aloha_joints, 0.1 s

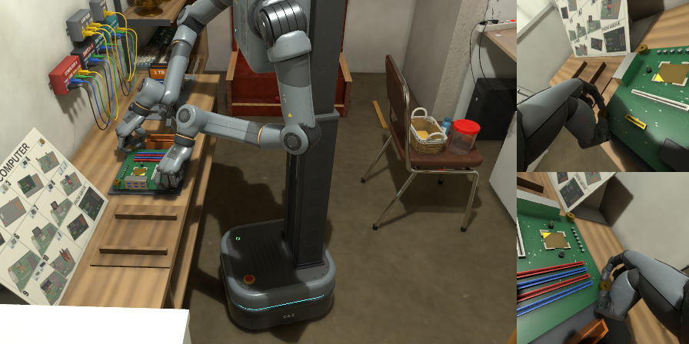R joints 35 47 -80 100 7 -44 72, 507 -80 28, 0 0 -100, 93 36 0, 5, tips 16 31 107, 25 61 108, 6 44 70, -13 40 62. L joints -12 18 -46 106 -33 -86 94, 390 152 31, 0 0 -100, -70 -72 -1, 6, tips 16 -30 107, 25 -62 108, 6 -44 71, -13 -40 62. Torso joints 763. Base. Camera 366 1248 872, -18 -78 -60, -97 23 0
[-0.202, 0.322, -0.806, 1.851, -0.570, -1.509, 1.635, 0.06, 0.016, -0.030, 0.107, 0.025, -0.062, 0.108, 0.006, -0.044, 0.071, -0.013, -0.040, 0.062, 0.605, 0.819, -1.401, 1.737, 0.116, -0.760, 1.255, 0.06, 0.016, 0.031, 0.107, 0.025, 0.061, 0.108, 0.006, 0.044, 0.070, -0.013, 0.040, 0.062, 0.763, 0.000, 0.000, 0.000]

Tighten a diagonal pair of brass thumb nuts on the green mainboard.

[-0.194, 0.574, -0.858, 1.971, -0.432, -1.221, 1.372, 0.00, 0.019, -0.042, 0.102, 0.024, -0.050, 0.102, 0.006, -0.044, 0.068, -0.013, -0.040, 0.059, 0.503, 0.665, -1.294, 1.709, -0.005, -1.162, 1.582, 0.00, 0.019, 0.039, 0.104, 0.025, 0.053, 0.105, 0.006, 0.044, 0.067, -0.013, 0.040, 0.059, 0.762, 0.000, 0.000, 0.000]
